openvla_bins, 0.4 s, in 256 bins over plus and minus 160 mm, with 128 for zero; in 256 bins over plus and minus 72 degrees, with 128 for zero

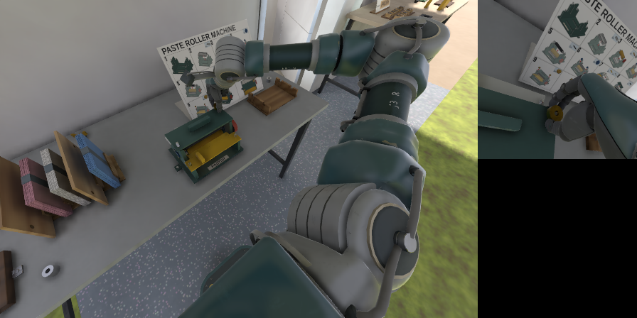R -76 -187 593, 0 55 83, -42 -76 50, 19, tips 16 29 125, 24 62 126, 6 64 126, -10 40 61, -21 39 55. Base. Head -39 57. Camera 548, 0 -55 -84

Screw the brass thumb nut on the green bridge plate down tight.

128 128 128 128 172 193 11 128 128 128 127 128 128 128 128 128 128 129 126 128 128 126 128 128 128 128 128
